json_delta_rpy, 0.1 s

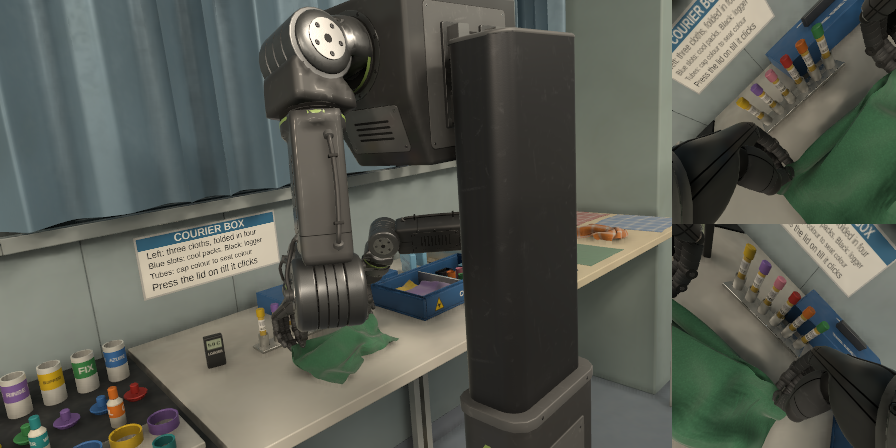R 334 -89 51, -15 0 -99, 99 0 -15, 0, tips 15 37 101, 17 50 105, 3 49 104, -11 46 102, -23 47 92. L 334 93 51, -15 0 -99, -99 3 15, 0, tips 13 -38 102, 17 -49 105, 3 -47 104, -11 -42 103, -23 -44 92. Base. Camera -464 632 473, 76 -63 -19, -65 -75 -10

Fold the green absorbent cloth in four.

{"right": {"position": {"x": 6.2, "y": -0.1, "z": -5.2}, "rotation": {"roll": 0.0, "pitch": 0.8, "yaw": 0.0}}, "left": {"position": {"x": 6.2, "y": 0.3, "z": -5.4}, "rotation": {"roll": 0.2, "pitch": 0.5, "yaw": 0.0}}}
